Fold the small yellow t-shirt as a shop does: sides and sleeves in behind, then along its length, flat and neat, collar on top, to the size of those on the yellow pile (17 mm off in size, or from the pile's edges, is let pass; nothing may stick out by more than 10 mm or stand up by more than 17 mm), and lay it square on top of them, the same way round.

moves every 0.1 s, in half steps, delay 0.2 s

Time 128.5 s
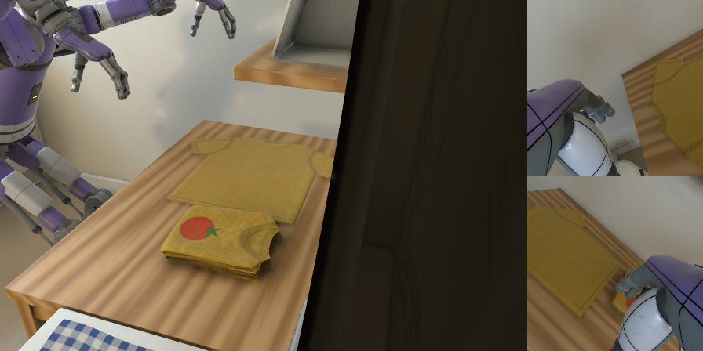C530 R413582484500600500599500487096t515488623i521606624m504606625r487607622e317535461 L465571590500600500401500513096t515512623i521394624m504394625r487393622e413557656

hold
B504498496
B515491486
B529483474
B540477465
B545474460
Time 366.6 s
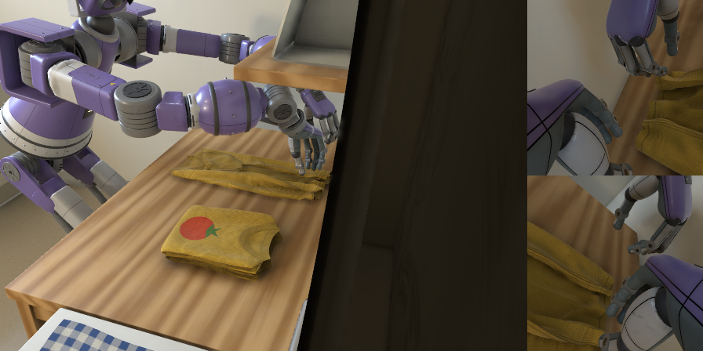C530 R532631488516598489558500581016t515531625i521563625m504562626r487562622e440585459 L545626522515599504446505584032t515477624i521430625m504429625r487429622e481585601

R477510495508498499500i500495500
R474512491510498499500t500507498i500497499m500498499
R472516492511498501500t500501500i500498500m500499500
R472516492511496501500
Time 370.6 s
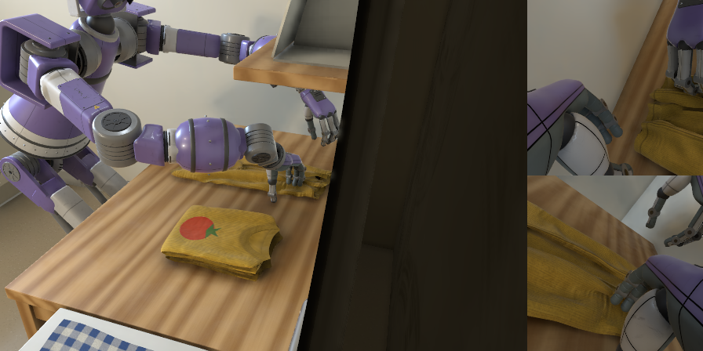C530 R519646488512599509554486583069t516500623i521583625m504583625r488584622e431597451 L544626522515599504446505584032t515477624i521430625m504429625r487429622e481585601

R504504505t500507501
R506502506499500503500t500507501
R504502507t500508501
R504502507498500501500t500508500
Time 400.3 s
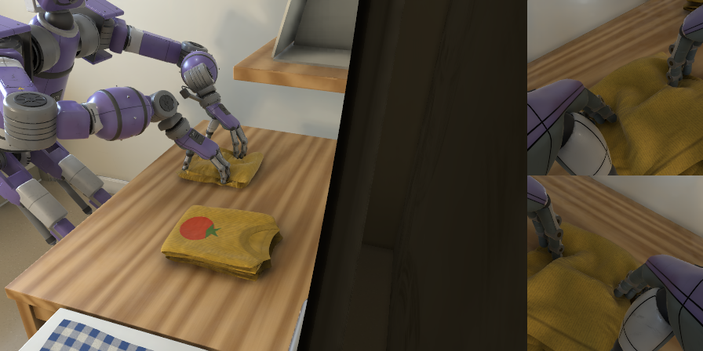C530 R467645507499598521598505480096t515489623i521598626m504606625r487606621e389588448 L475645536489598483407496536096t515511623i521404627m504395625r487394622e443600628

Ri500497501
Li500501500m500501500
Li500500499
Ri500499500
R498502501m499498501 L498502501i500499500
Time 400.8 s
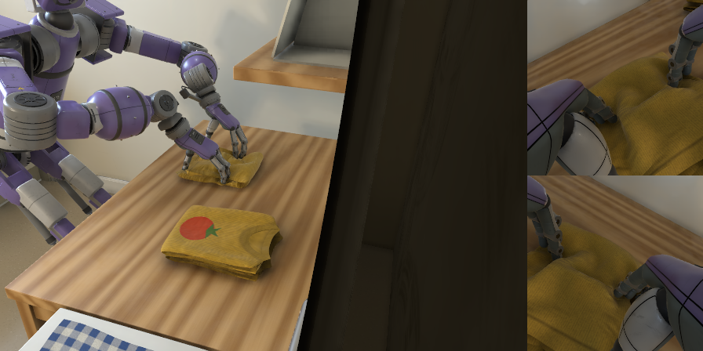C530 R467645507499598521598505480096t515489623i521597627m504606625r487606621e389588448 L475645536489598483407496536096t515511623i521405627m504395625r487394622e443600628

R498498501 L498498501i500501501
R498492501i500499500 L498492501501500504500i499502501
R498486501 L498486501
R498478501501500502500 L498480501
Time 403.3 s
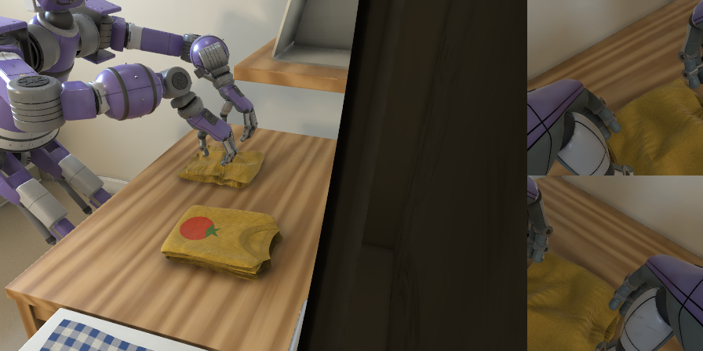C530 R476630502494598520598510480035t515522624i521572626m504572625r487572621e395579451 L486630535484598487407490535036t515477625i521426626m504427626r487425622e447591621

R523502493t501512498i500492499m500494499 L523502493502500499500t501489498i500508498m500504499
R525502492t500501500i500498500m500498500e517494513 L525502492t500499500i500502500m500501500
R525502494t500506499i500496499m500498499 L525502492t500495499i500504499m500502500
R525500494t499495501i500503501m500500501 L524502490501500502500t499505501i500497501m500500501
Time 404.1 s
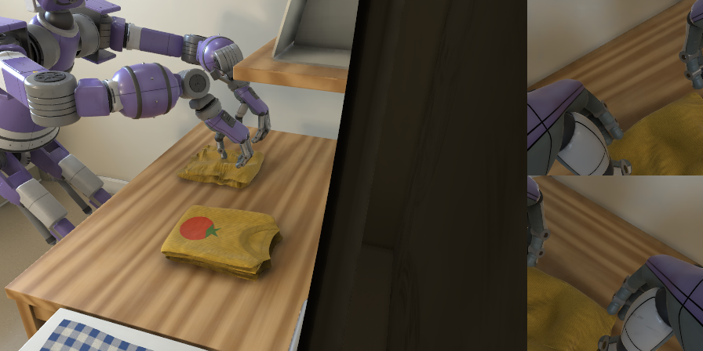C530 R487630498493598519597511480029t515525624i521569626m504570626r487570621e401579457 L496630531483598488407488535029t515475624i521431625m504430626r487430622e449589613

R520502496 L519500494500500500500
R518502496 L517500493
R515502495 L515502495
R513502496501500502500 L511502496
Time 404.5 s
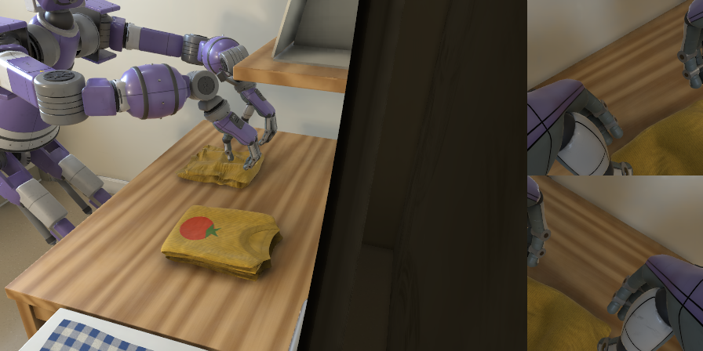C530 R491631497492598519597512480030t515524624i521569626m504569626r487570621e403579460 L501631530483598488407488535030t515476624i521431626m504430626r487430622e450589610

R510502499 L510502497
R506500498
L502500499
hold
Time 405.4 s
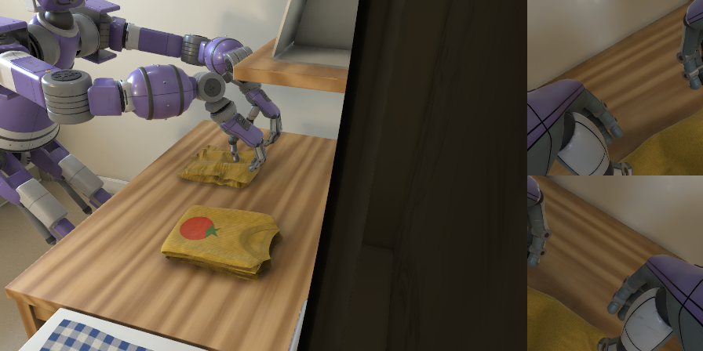C530 R494631496492598519597512480030t515524624i521569626m504569626r487570621e405580462 L503631529483598489407488535030t515476624i521431626m504430626r487430622e450589608

R504520507496494501500 L500520500502504499500
R505524509496494501500 L500524500504502499500
R502528508497494499500 L500526500503502497500
R502526506497494499500 L499526498501504497500
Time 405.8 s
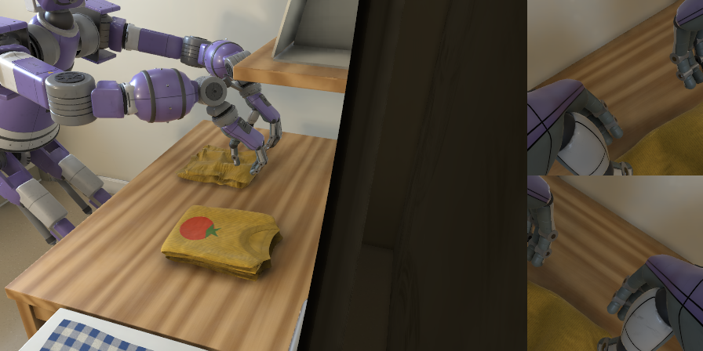C530 R495635498491598516598512484030t515524624i521569626m504569626r487570621e406581463 L503635529484598491408488537030t515476624i521431626m504430626r487430622e449591607

R501524504 L500524500
R501522504 L500522500
R498522501499500498500 L500520500
R498520501e497502497 L498520501501500497500
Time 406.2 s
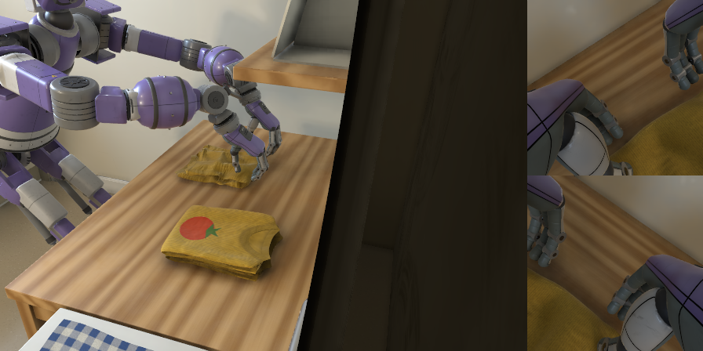C530 R495641499491598515598511486030t515524624i521569626m504569626r487570621e407584464 L503641529485598492408489539030t515476624i521431626m504430626r487430622e449593607

R498520501499500498500 L496520501
R499516503 L499518503
R498516501499500498500 L498516501
R498512501 L498512501
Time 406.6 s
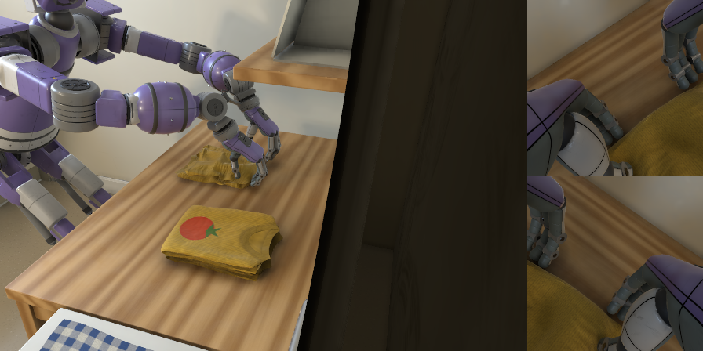C530 R495645499492599514599510486030t515524624i521569626m504569626r487570621e406585464 L503645529486599492408490539030t515476624i521431626m504430626r487430622e448595607

R498508501 L498508501e501498502
L500506500e501496502
hold
R499502498
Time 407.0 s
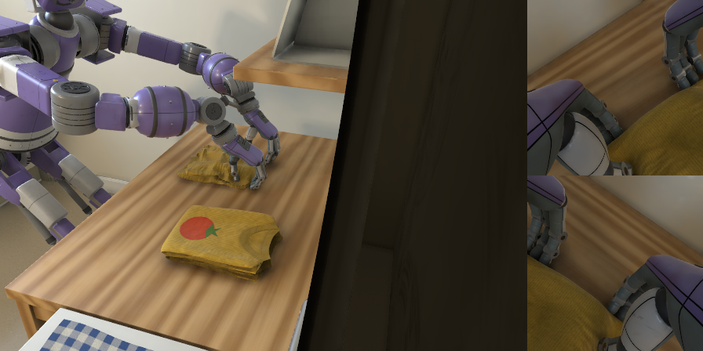C530 R494647499493599514599509486030t515524624i521569626m504569626r487570621e406586464 L502646529486599492408490539030t515475624i521431626m504430626r487430622e448595608

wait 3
Rm500500499
hold
hold
Rt500502500i500496499m500498500r500498500 L498504501t500498501i500504500m500504500r500504500
R498500501501500502500t500504500i500494499m500496500r500496500 L498504501501500502500t500495500i500506499m500506499r500506500
R496500501501500504500t500504500i500494500r500496500 L496504501501500504500i500506500m500506500r500506500
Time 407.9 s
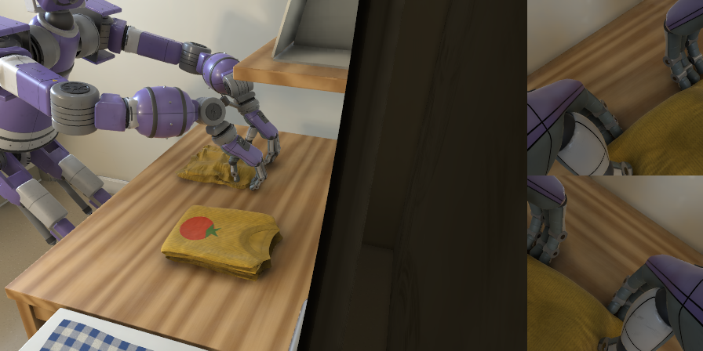C530 R494647499493599514599509486030t515525624i521569626m504569625r487570621e406587464 L502646529486599492408490539030t515475624i521431626m504430626r487430622e448595607

R498502501501500504500t500504500m500496500r500495500 L496504501502500506500t500494500i500505500m500506500r500506499
R498502501499500504500t500504500i500496500m500496500r500496500 L496504501i500504500m500505500r500506500
R496502501499500504500t500504500i500494500m500496500r500496500 L496504501501500504500t500495500i500506500m500506500r500506500
R496500501501500504500t500504500i500494500m500496500r500495500 L495504504502500506500t500494500i500506500m500506500r500505500
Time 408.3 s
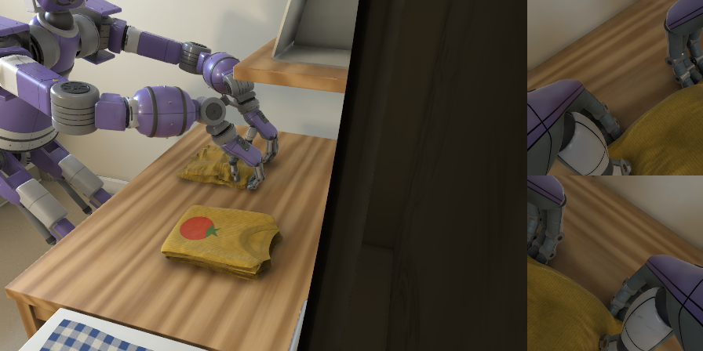C530 R494647499490598515598512486021t515529624i521563626m504565625r487565621e406586464 L502646529483598493409486538019t515471625i521437626m504438626r487437622e448595607

R496500501502500506500t500504500i500494500m500496500 L494504502504500507500t500493500i500506500m500506500r500506500
R496502501501500508500t500504500i500493499m500496500r500495500 L496504501504500507500i500507499m500507499r500506500
R496502501501500508500t500505500i500493499m500496500r500495500 L496504501502500508500t500492499i500508499m500508499r500506500
Rt500505499i500493499m500496500r500495500 L497504503502500506500t500496499i500508499m500508499r500506500
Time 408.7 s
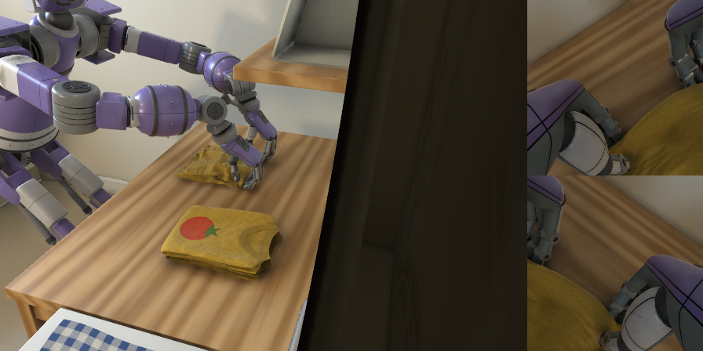C530 R492647499486598515598516486012t515532625i521558626m504560625r487560621e407586465 L501646530479598495409482538010t515467625i521442626m504442627r487444622e449594605

R499500498t499506500i500494500m500496501r500495500 L499504503i500508499m500508499r500506499
Rt500506499i500494499m500496500r500495500 Li500509498m500503498
Rt500506500i500493498m500495500r500495500 Lt500486496i499507497m501506497
Rt500505499i500496498m500494499r500495500 Lt502471490i498514494m501509495
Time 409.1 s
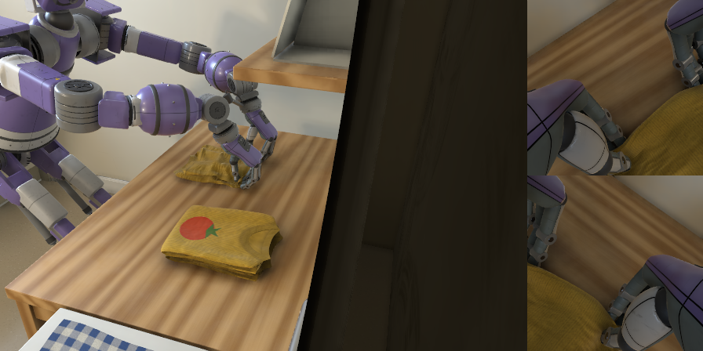C530 R492647499484597516597519486005t515535625i521554627m504555626r487554622e407586465 L500646530476597496410479538006t515468626i522447627m504447628r487452622e449594605

Rt500503499i499496499m500494500r500495500 Lt504459481i497520490m501513493
Ri499497499m500494499r500497500 Lt505456478i498522488m501514492
Rt501519494i498490496m500496497
R500502500t503533487i498482492m500493495 Li497524488
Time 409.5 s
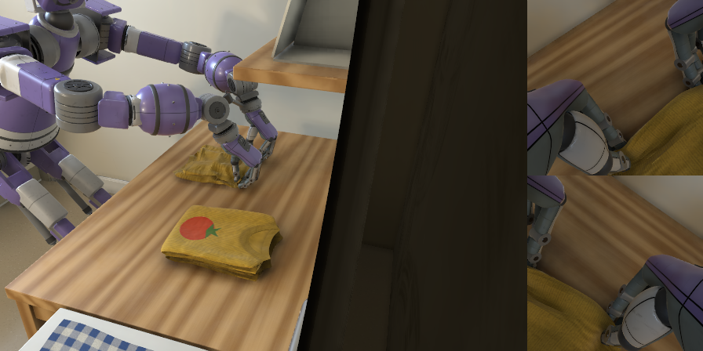C530 R492647499484597515597519486003t515534626i522553626m504551626r487548622e407586465 L500646530476597496410479538002t515465625i521448626m503448626r487453621e449594605

Rt506544478i498478488m501490493 L500504500m502515492
hold
Ri497477488
Rt505541478
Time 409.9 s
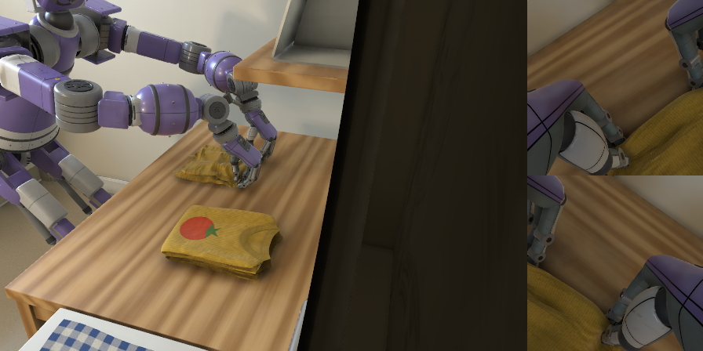C530 R492647499484597515597519486000t515536625i521552626m505552626r487547622e407586465 L500646530476597496410479538002t516464625i521447626m504447627r487453621e449594605

hold
R500500500 L498502501
R500496500 L498498501
R498490501 L498492501
R496484501 L496486501499500498500
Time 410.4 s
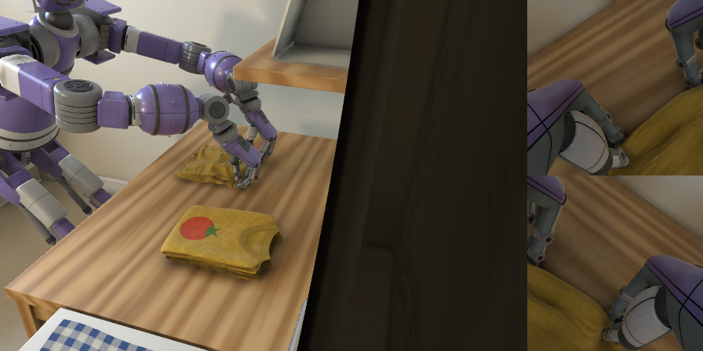C530 R492646499483597515597519486000t516538625i522553626m507553626r487547622e407586465 L500646530476597496410479538002t516464625i522447626m505447627r487453621e449594605

R496478501499500498500 L494480502
R496476501 L494476502499500498500
R494474500 L494472502499500498500
R492470502 L494470502499500496500
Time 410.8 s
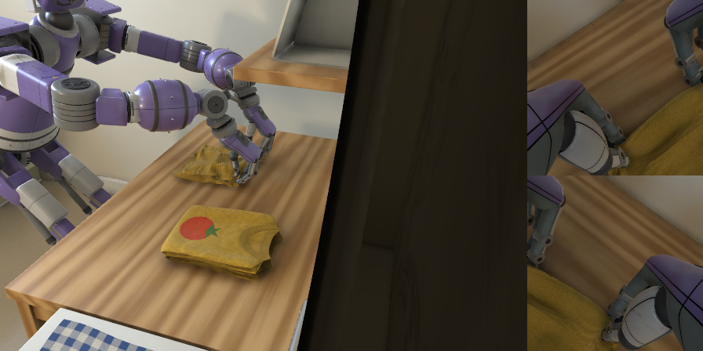C530 R491642500484598515597518486000t516538625i522553626m507553626r487547622e406584464 L499642530477597496410480538002t516464625i522447626m505447627r487453621e449593607

R494470502501500497500 L494470502
R494470502 L494470502499500498500
R494472500499500498500e495480491 L494472502499500498500
R494474502 L495474504499500498500
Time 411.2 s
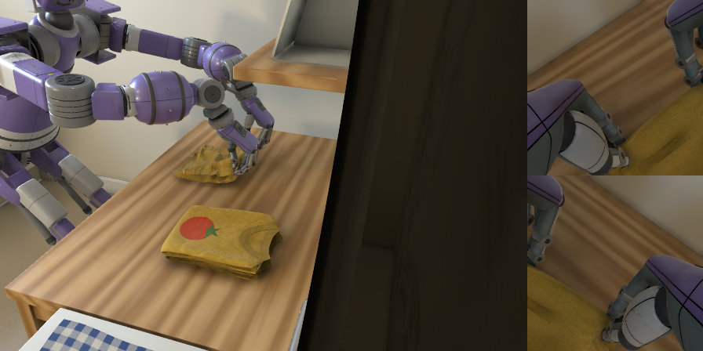C530 R490636500486598516598517486000t516538625i522553626m507553626r487547622e405581462 L498636531479598495409483538002t516464625i522447626m505447627r487453621e449591609

R494478502 L495478504499500498500
R496480499 L496480501499500498500e501486508
R497484499 L496486499
R498490501499498498500 L498490501
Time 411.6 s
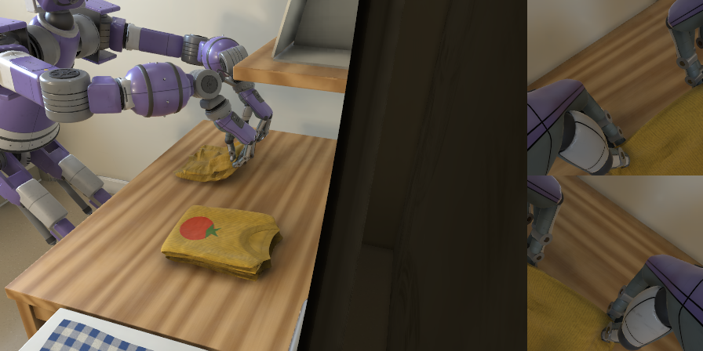C530 R488631500486598515598516486000t516538625i522553626m507553626r487547622e404578460 L497631531481598494409484538002t516464625i522447626m505447627r487453621e450588611

L501496502500500500500
R500500500500500500500
hold
R500500500
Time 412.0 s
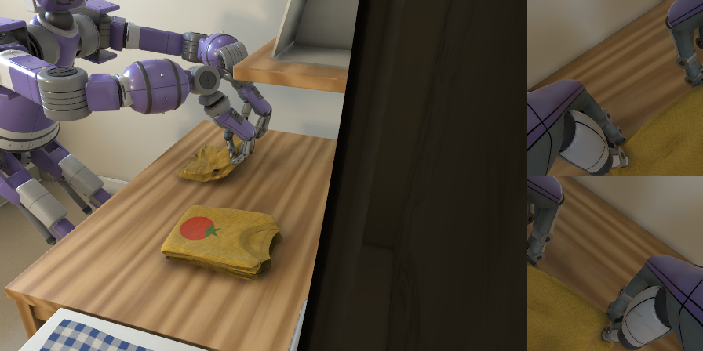C530 R488629500487598515598515487000t516538625i522553626m507553626r487547622e404577460 L497629531481598494409485538002t516464625i522447626m505447627r487453621e450587611

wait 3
R498496501 L498496501499500498500
R496492501 L494492502
R492484501499500498500 L492484502
R488478502 L489478504497500499500
R486470502501500496500 L484472503
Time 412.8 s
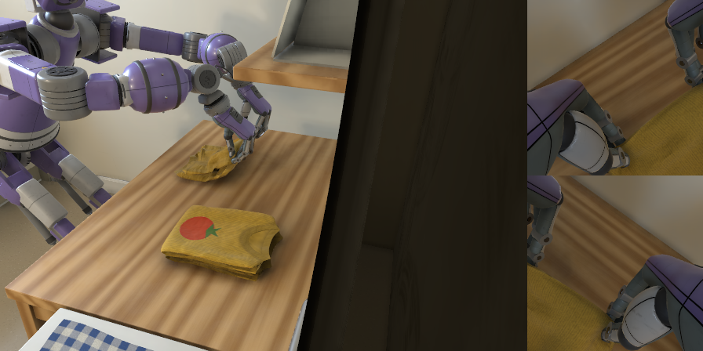C530 R488628500487598515598515487000t516538625i522553626m507553626r487547622e403576459 L496628532482598494409485538002t516464625i522447626m505447627r487453621e450587612

R485466505 L484468503499500496500
R480464504499500498500 L482464504
R478464505499500496500 L479462507499500496500
R478462505 L479462507
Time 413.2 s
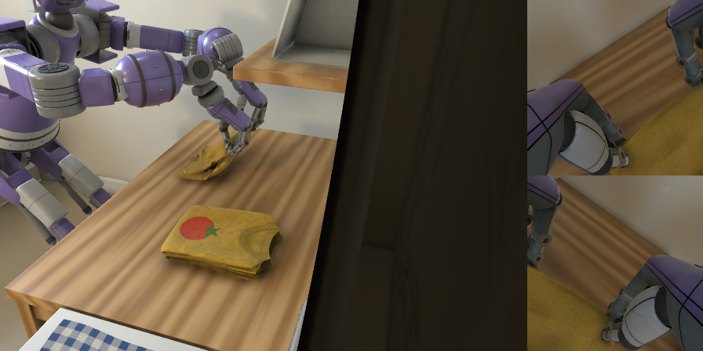C530 R484622501489598515598513487000t516538625i522553626m507553626r487547622e401574457 L493622532484598493408488538002t516463625i522447626m505447627r487453621e450585615

R479462507501500496500 L478462505499500496500
R479466507e486478488 L478466505e500480513
R478468505499500498500 L479470507499500498500
R478470505499500498500 L479470507499500496500
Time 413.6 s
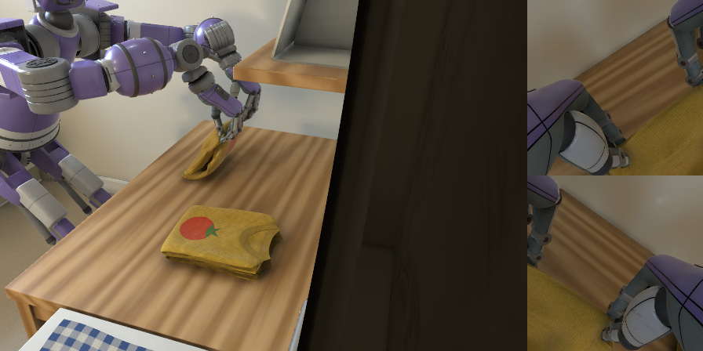C530 R480614502493599514599509486000t516538625i522553626m507553626r487547622e398570454 L488614533487599492408491538002t516463625i522447626m505447627r487453621e450581617

R479472507499500496500 L479472507
R477476507499498496500 L477474507499500498500
R475474506501500496500 L475476506497500497500
R473474507 L473476507
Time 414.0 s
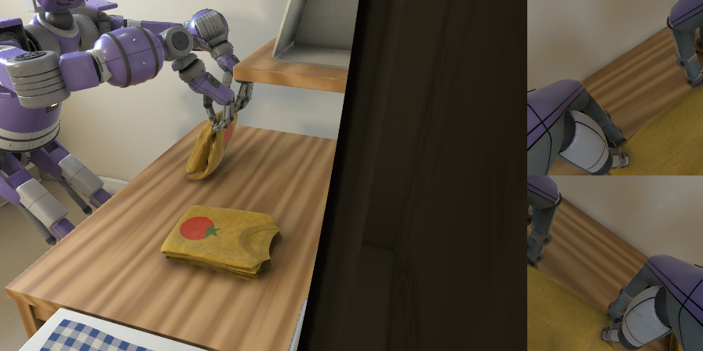C530 R475607504495599513599506487000t516538625i522553626m507553626r487547622e395567451 L484607535489599491408493538002t516463625i522447626m505447627r487453621e449579620

R473476509499500498500 L473476509499500496500
R473478509499498496500 L473476509
R473478509 L473478509499500496500
R475476506499500498500 L475478508
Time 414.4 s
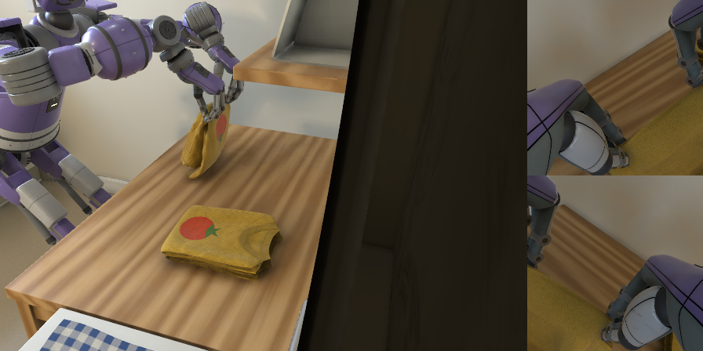C530 R469602505498599513599504487000t516538625i522553626m507553626r487547622e392565449 L478602536492599489408497538002t516463625i522447626m505447627r487453621e449577623

R477478505499500498500 L477478507499500498500
R479480507499500496500 L477478505499502498500
R481480506 L480480504
R480478504 L483480505499500498500
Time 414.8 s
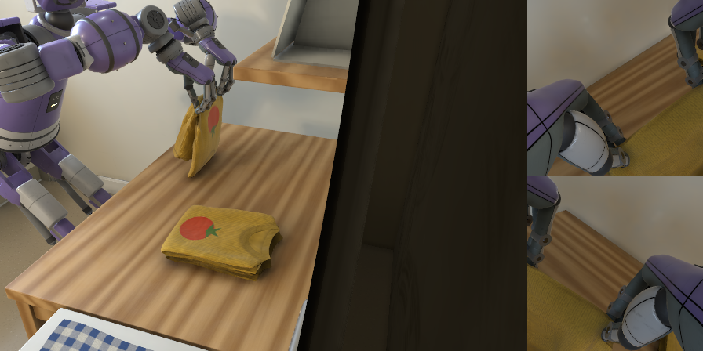C530 R464597507500599513599501487000t516538625i522553626m507553626r487547622e389563448 L472597538494599488408499538002t516463625i522447626m505447627r487453621e448575624

R482480504501500497500 L483480505
R483480505e491484497 L483478505499500498500e498480507
R485478505 L485478505e498482507
R485478505 L485478505499500498500
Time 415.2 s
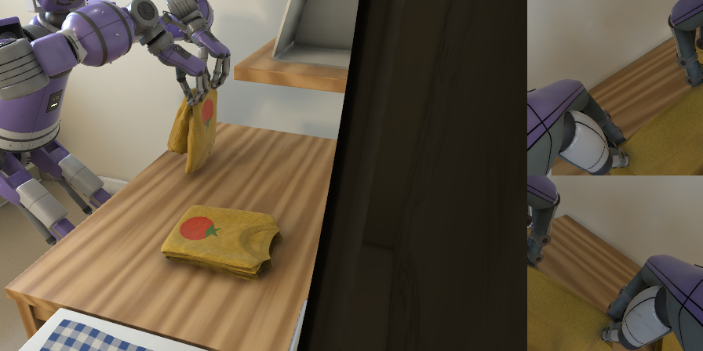C530 R460593508503599513599499487000t516538625i522553626m507553626r487547622e387561447 L468593539496599488408501538002t516463625i522447627m505447627r487453621e448572625

R484478503499500498500 L485480505
R486480502 L486480502
R489482504 L487482504499500498500
R489484504 L489484504
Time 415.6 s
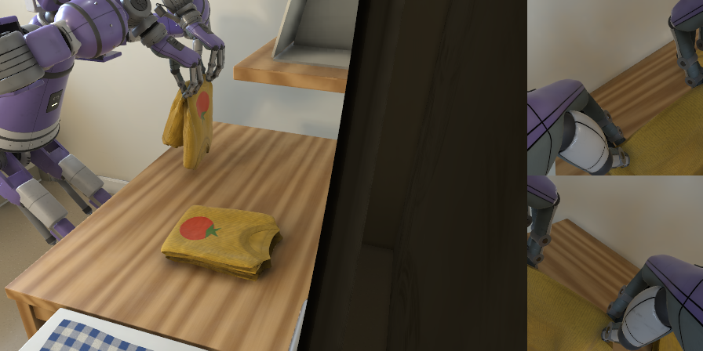C530 R457588508504599513599498487000t516538625i522553626m507553626r487547622e386558446 L465588540497599487408502538001t516463625i522447627m505447627r487453621e448570625

R490486503499500498500 L492486502
R494490502 L494490500
R496494501 L496494501
hold
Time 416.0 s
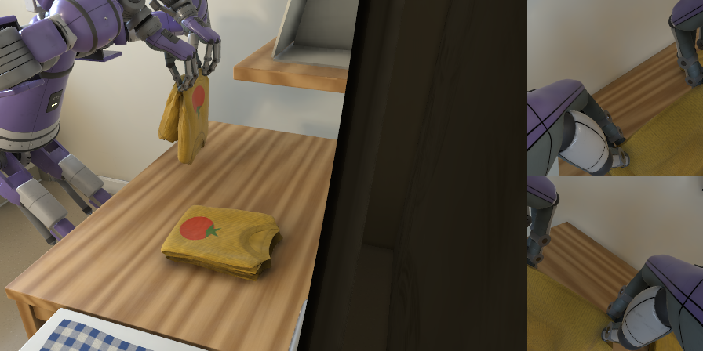C530 R455585509505599512599497486000t516538625i522553626m507553626r487547622e385557446 L463585540498599487408503538001t516463625i522446627m505447627r487453621e448568625

hold
hold
hold
hold
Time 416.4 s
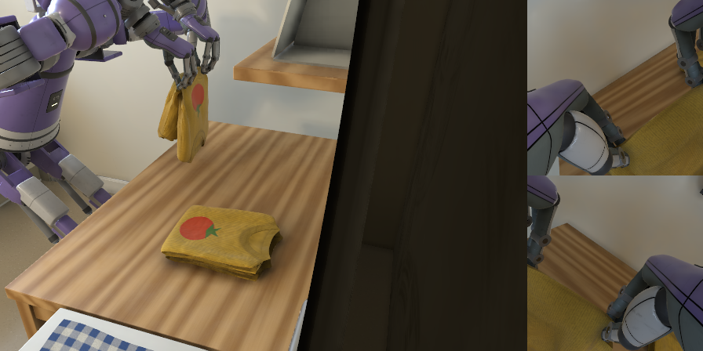C530 R454584509505599513599497486000t516538625i522553626m507553626r487547622e385557446 L463584540498599487408503539001t516463625i522446627m505447627r487453621e448568625

B501499500
B504496499
B508490497
B512484495
L501500496500500500500 B516478493
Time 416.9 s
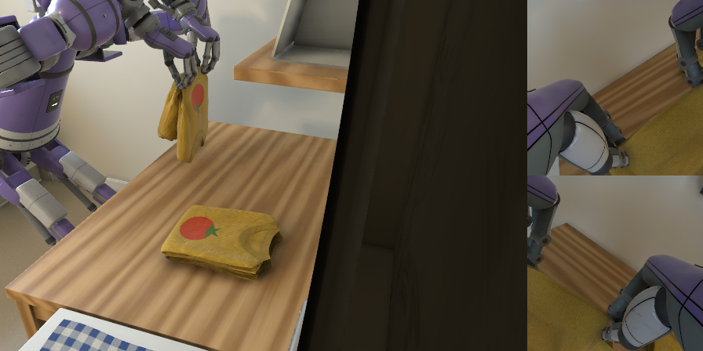C530 R455584508505599512599497486000t516538625i522553626m507553626r487547622e386557444 L463584539498599487408503539001t516463625i522446627m505447627r487453621e449568623

B520474492
B523470491
B524467490
B526465489
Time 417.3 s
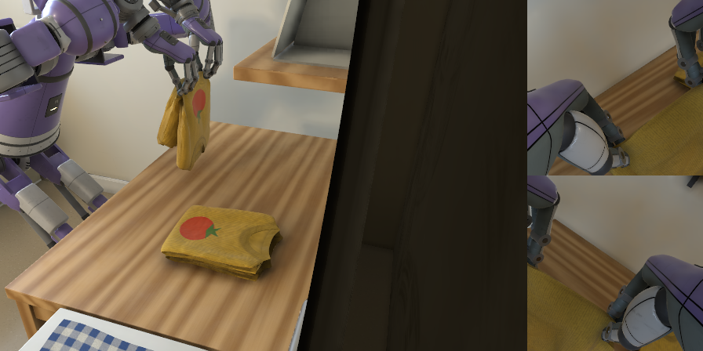C530 R458584494505599512599497484000t516538625i522553626m507553626r487547622e387557430 L467584525497599487409503541001t516463625i522446627m505447627r487453621e455568607

B527464489
B527465489
B525466490
B524468490
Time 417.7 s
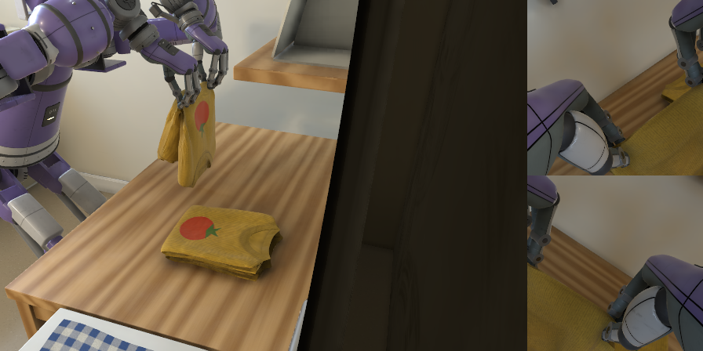C530 R462584471505599512598497481000t515538625i522553626m507553626r487547622e389557410 L472584502497599487410503544001t516463625i522446627m505447627r487453621e463568585

B522471491
B519475492
B515480494
B511485496
